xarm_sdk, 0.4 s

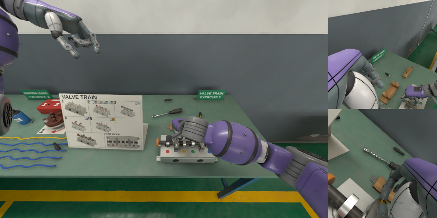R 431 -62 111, 4 1 -100, 98 18 4, 0, tips 17 35 106, 21 55 108, 7 45 63, -10 43 56. L 461 224 488, -41 -49 -77, -77 64 0, 25, tips 15 -19 125, 15 -75 125, 6 -43 74, -10 -40 66. Base. Head 0 42. Camera 116 0 576, 74 0 -67, 0 -100 0
right.set_servo_cartesian([431.4, -62.0, 111.3, 177.7, 0.0, 100.1])
right.set_gripper_position(0)
right.move_thumb(17.4, 35.0, 105.7)
right.move_index(20.5, 55.4, 107.6)
right.move_middle(6.7, 44.6, 62.6)
right.move_ring(-10.1, 43.2, 56.0)
left.set_servo_cartesian([461.2, 223.5, 488.1, 180.0, -39.3, -129.8])
left.set_gripper_position(222)
left.move_thumb(14.9, -19.0, 124.9)
left.move_index(14.7, -74.7, 125.5)
left.move_middle(6.4, -43.3, 74.4)
left.move_ring(-9.9, -40.2, 65.8)
base.move(0.0, 0.0, 0.0)
head.move(-0.1, 42.3)

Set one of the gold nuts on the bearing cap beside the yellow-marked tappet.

right.set_servo_cartesian([429.2, -63.1, 111.3, 177.4, 0.3, 68.7])
right.move_thumb(19.1, 43.8, 101.8)
right.move_index(20.8, 46.4, 102.6)
right.move_middle(6.7, 44.7, 62.6)
left.set_servo_cartesian([461.5, 223.6, 488.2, 180.0, -39.3, -129.8])
left.set_gripper_position(221)
left.move_thumb(15.0, -19.0, 124.9)
left.move_index(14.6, -74.5, 125.4)
left.move_middle(6.3, -43.4, 74.6)
base.move(0.1, 0.1, 0.0)
